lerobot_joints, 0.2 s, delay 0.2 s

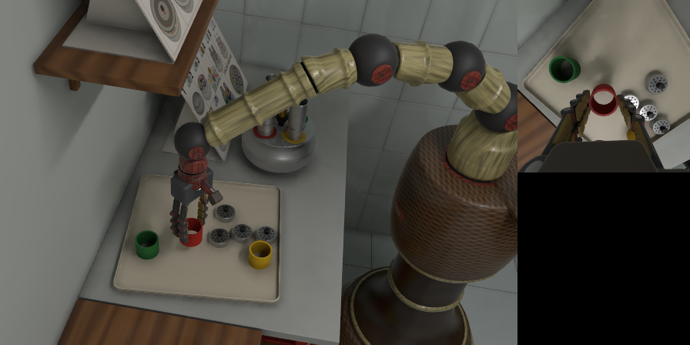R joints -7 52 18 50 0 60 59, 814 103 87, 1 0 -100, -78 -63 0, 56. Torso joints 251. Camera 883 1023 1168, -17 -70 -69, -98 15 9
{"j1.pos": -7.4, "j2.pos": 52.0, "j3.pos": 17.8, "j4.pos": 49.7, "j5.pos": 0.0, "j6.pos": 59.7, "j7.pos": 58.5, "grip.pos": 42, "t1.pos": 250.8}

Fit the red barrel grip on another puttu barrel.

{"j1.pos": -3.3, "j2.pos": 39.8, "j3.pos": 21.1, "j4.pos": 60.1, "j5.pos": -0.3, "j6.pos": 58.8, "j7.pos": 53.7, "grip.pos": 35, "t1.pos": 250.9}
